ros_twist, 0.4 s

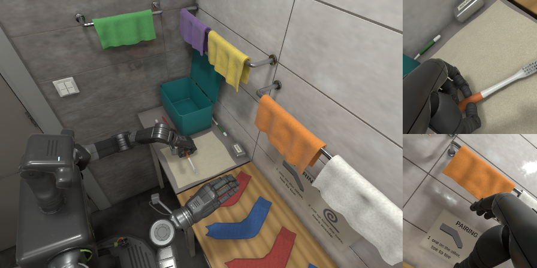R 532 -172 1092, 81 14 -57, 56 8 82, 96, tips 15 -12 123, 21 106 124, 4 106 125, -13 107 122, -28 104 102. L 558 185 853, 0 0 -100, -100 -1 0, 2, tips 18 -34 106, 19 -57 108, 6 -44 64, -10 -43 57, -22 -41 53. Base. Camera 310 -476 1755, 30 61 -73, 90 -44 0

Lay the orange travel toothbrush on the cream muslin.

right_twist: {linear: {x: 0.000, y: 0.000, z: 0.000}, angular: {x: 0.00, y: 0.00, z: 0.00}}
right_gripper: {position: 0.096}
right_thumb: {thumb_x: 0.000, thumb_y: 0.000, thumb_z: 0.000}
right_index: {index_x: 0.000, index_y: 0.000, index_z: 0.000}
right_middle: {middle_x: 0.000, middle_y: 0.000, middle_z: 0.000}
right_ring: {ring_x: 0.000, ring_y: 0.000, ring_z: 0.000}
right_little: {little_x: 0.000, little_y: 0.000, little_z: 0.000}
left_twist: {linear: {x: 0.000, y: 0.000, z: -0.028}, angular: {x: 0.02, y: -0.01, z: -0.02}}
left_gripper: {position: 0.000}
left_thumb: {thumb_x: 0.000, thumb_y: 0.000, thumb_z: 0.000}
left_index: {index_x: 0.000, index_y: 0.000, index_z: 0.000}
left_middle: {middle_x: 0.000, middle_y: 0.000, middle_z: 0.000}
left_ring: {ring_x: 0.000, ring_y: 0.000, ring_z: 0.000}
left_little: {little_x: 0.000, little_y: 0.000, little_z: 0.000}
cmd_vel: {linear: {x: 0.000, y: 0.000}, angular: {z: 0.000}}
